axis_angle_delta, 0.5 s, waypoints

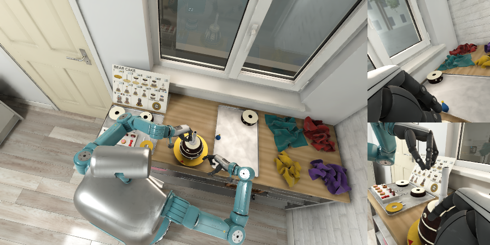R 364 -292 224, -38 54 -75, 72 69 13, 48, tips 15 4 125, 15 90 125, 6 44 74. L 435 -140 299, 4 -45 -89, -91 35 -22, 0, tips 15 -40 125, 24 -52 126, 6 -53 125. Base. Camera -2 -239 1263, 47 15 -87, 42 -90 7

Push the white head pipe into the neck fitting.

right position: 0.0 0.0 0.0; gripper: 4.8; index: -0.1 -0.1 0.0; middle: 0.0 0.0 -0.1
left position: 5.1 -1.2 2.3; rotation: 0.79 -0.09 -0.60 31.3; thumb: 0.1 -1.0 -0.4; index: -0.2 0.6 -0.2; middle: 0.0 0.5 -0.2
base: 0.0 0.0 0.0
